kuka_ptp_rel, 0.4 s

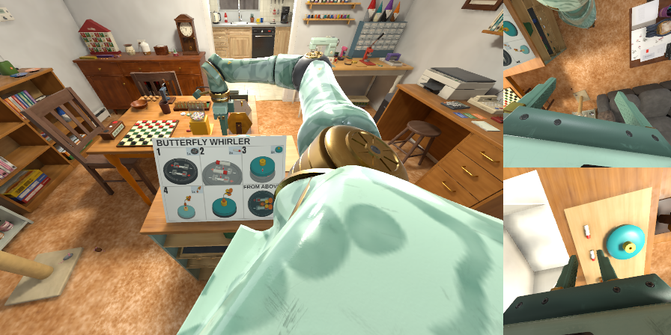R joints 112 75 -114 81 -116 102 -55, 440 -538 199, -2 0 -100, 48 -88 -1, 36. L joints 167 45 -107 104 -92 139 -172, 286 219 569, 13 0 -99, -1 100 0, 110. Torso joints 396. Base. Head -63 46. Camera 83 -72 574, 32 -62 -72, -89 -45 0

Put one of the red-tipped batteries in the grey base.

R: PTP_REL {A1 -3.95, A2 -0.49, A3 0.25, A4 -1.23, A5 2.02, A6 -4.55, A7 2.67}
